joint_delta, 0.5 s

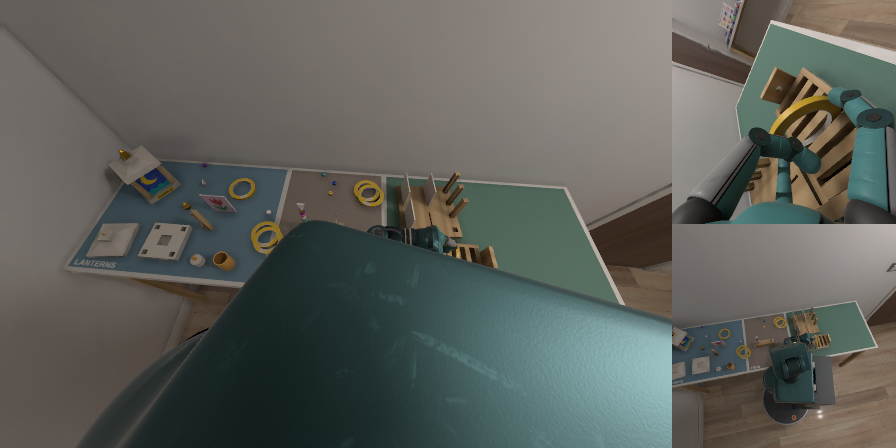R joints 100 12 80 -105 -68 -86, -216 -412 107, -88 -19 -44, 43 9 -90, 91, tips 0 29 105, 57 33 154, -57 33 154. Torso joints 664. Base. Head -72 61. Camera 50 -62 740, 15 -46 -88, -95 -31 0

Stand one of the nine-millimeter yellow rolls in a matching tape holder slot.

R500501493499499506509t500499497i507504500m493504500 B500500500
